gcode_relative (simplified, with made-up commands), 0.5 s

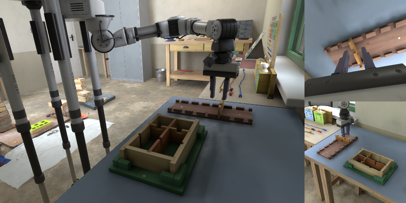R 719 -260 91, -1 0 -100, -86 51 1, 32. Base. Camera 520 -923 320, -6 94 -35, 100 5 -4

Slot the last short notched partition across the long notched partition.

G91 G1 X14.9 Y12.5 Z-11.6 A0.2 B-0.4 C6.2 S32.2
